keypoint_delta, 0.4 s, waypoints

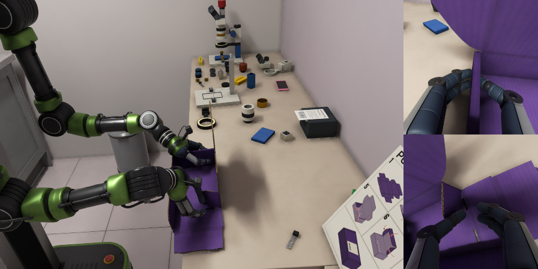R -57 681 690, 47 87 13, -23 26 -94, 19, tips 0 -17 143, 12 19 145, -12 19 145. L -34 688 929, 82 56 6, 6 2 -100, 4, tips 0 16 144, 12 -5 145, -12 -5 145. Base. Camera 1482, -4 53 84, 100 8 0

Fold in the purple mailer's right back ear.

R500511536524483495544470528t500515495i500485496m500485496 L496514498506491506506491497t500481491i500513494m500513494 B500500500
